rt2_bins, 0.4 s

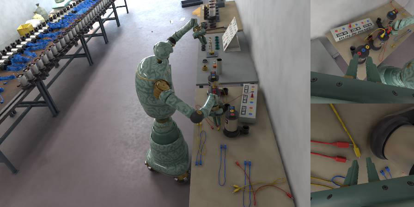R 458 -252 65, 12 -38 -92, 82 -48 31, 20. L 450 338 478, 37 -59 -72, -84 -54 1, 19. Base. Camera 232 -1660 1428, -13 78 -61, 99 3 -17

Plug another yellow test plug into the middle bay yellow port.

0 129 127 121 128 127 121 209 128 128 128 128 128 128 210 128 128 128
